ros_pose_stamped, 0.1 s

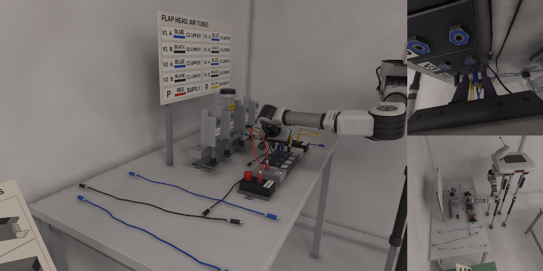R 624 165 916, 0 -69 -72, 100 1 -1, 28. Base. Camera 297 1303 1300, 50 -82 -28, -85 -52 1
pose: {position: {x: 0.6237, y: 0.1651, z: 0.9156}, orientation: {x: 0.652, y: 0.661, z: -0.266, w: 0.260}}
gripper: {position: 0.0276}
base: {forward: 0.0000, left: 0.0000, turn_left: 0.000}

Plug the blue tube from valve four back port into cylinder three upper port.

pose: {position: {x: 0.6240, y: 0.1723, z: 0.9186}, orientation: {x: 0.652, y: 0.661, z: -0.266, w: 0.260}}
